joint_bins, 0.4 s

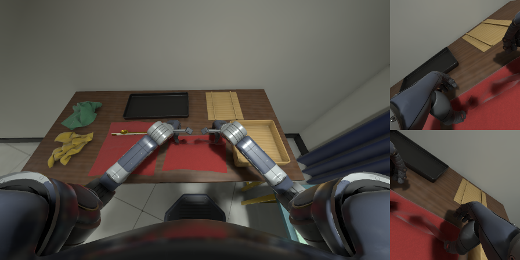R joints 58 28 -92 107 7 -73 44, 460 -107 68, 0 10 -100, 100 0 0, 62, tips 15 8 124, 21 85 125, 4 85 126, -13 86 122, -27 88 110. L joints 54 29 -91 106 7 -74 47, 461 91 67, 0 -10 -99, -100 0 0, 62, tips 15 -8 124, 21 -85 125, 4 -85 125, -13 -85 122, -28 -88 110. Torso joints 647. Base. Head 0 57. Camera 103 0 674, 54 0 -84, 0 -100 0

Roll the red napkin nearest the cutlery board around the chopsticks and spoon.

128 125 128 122 130 135 128 169 128 127 128 128 128 128 128 128 128 128 128 128 128 128 127 128 125 128 123 130 134 128 168 128 128 128 128 128 128 128 128 128 128 128 128 128 127 128 128 128 128 128 128 128
